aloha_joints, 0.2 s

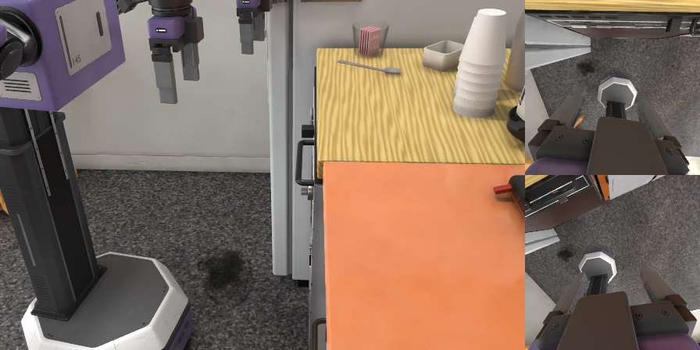R joints 151 49 43 100 -20 -109 69, 479 -284 1115, 0 0 -100, 0 -100 0, 94. L joints 156 10 24 99 0 -74 50, 490 143 1057, 0 0 -100, 0 -100 0, 94. Torso joints 727. Camera 842 -1090 1459, -23 82 -52, 97 25 -3
[2.717, 0.173, 0.426, 1.735, 0.003, -1.296, 0.865, 1.00, 2.632, 0.860, 0.745, 1.742, -0.347, -1.900, 1.210, 1.00, 0.727]

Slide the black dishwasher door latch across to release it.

[2.715, 0.171, 0.424, 1.739, 0.000, -1.288, 0.862, 1.00, 2.631, 0.863, 0.743, 1.747, -0.353, -1.893, 1.209, 1.00, 0.702]
